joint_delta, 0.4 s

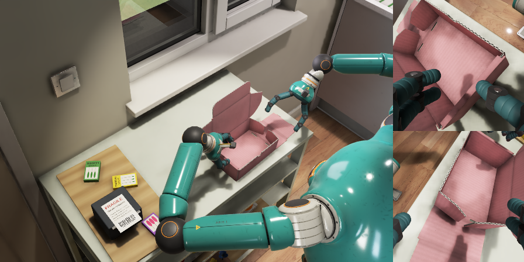R joints 64 85 -40 118 122 -56 4, 434 -156 120, 0 72 -69, 84 37 40, 110, tips 0 -64 145, 12 63 147, -12 63 147. L joints 71 68 -40 114 105 -68 0, 455 101 105, -3 -63 -77, -58 64 -50, 39, tips 0 29 145, 12 -28 146, -12 -28 146. Torso joints 410. Base. Camera -142 800 1242, 49 -45 -75, -66 -75 2

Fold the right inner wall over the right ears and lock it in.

R375542540415654490425501t500500500i500500500m500500500 L432500536474582550526499t500500500i500500500m500499500 B500500500
